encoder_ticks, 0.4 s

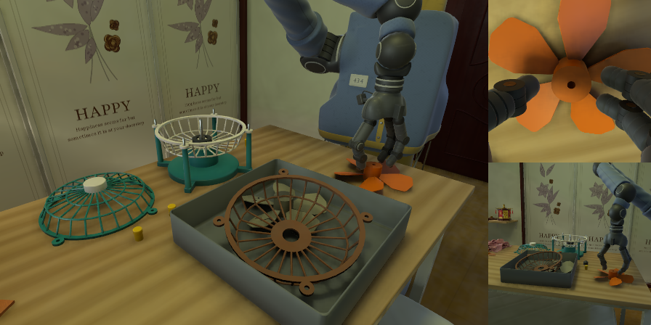R joints 127 9 -109 123 -59 24 58, 520 110 57, -1 0 -100, -83 55 1, 58, tips 0 -41 176, 15 40 178, -15 39 178. Torso joints 460. Base. Camera 1295 236 384, -75 -51 -43, -56 83 -1
3495,2151,807,3453,1377,2320,2711,58,0,-41,176,15,40,178,-15,39,178,460,0,0,2048

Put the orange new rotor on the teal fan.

3485,2148,803,3456,1379,2305,2713,58,0,-41,176,15,41,178,-15,40,178,460,0,0,2048
